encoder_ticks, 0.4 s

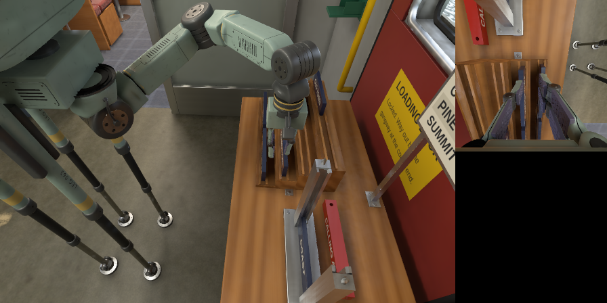R joints -50 108 78 104 69 96 35, 692 -41 150, 0 0 -100, -100 3 0, 28. Torso joints 606. Base. Camera 607 -476 652, -8 64 -77, 100 7 -4
1475,3281,2940,3233,2836,3142,2444,28,606,0,0,2048

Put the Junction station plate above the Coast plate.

1417,3263,2946,3181,2863,3161,2555,28,606,0,0,2048
